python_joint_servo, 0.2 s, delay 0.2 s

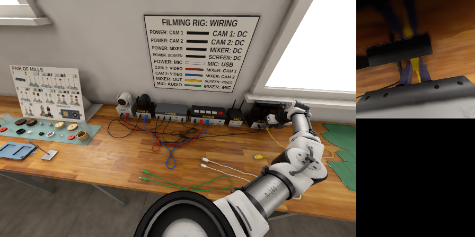R joints 63 87 -90 38 97 -69 -27, 817 -493 899, 34 0 -94, -1 -100 0, 19. Torso joints 671. Base. Camera 251 9 1466, 71 8 -70, 12 -99 0
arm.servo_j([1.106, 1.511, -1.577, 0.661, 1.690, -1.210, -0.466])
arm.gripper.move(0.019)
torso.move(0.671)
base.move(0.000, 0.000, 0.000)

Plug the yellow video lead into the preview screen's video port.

arm.servo_j([1.109, 1.508, -1.573, 0.662, 1.695, -1.216, -0.476])
arm.gripper.move(0.034)
